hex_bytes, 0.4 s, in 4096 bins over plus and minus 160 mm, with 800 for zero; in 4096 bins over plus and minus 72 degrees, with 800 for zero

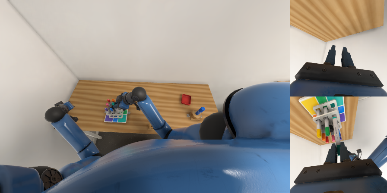R -187 565 275, -70 71 8, -12 -1 -99, 15. L -534 605 288, -45 71 54, -76 0 -65, 23. Base. Camera 793, 0 86 52, 100 0 0

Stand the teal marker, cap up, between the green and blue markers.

7E380284F800800800FFF800800800800800800C20800800800
